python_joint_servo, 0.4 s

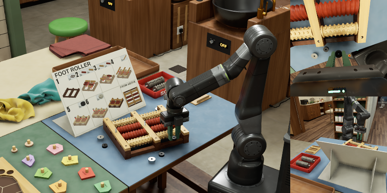R joints -41 7 111 0 62 71, 326 147 76, 0 0 -100, -50 -87 0, 21. Torso joints 299. Base. Camera -529 1541 1168, 51 -71 -48, -81 -58 -1
arm.servo_j([-0.721, 0.120, 1.939, -0.003, 1.079, 1.245])
arm.gripper.move(0.021)
torso.move(0.299)
base.move(0.000, 0.000, 0.000)

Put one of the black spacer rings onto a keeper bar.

arm.servo_j([-0.405, 0.136, 1.830, -0.003, 1.176, 0.931])
arm.gripper.move(0.012)
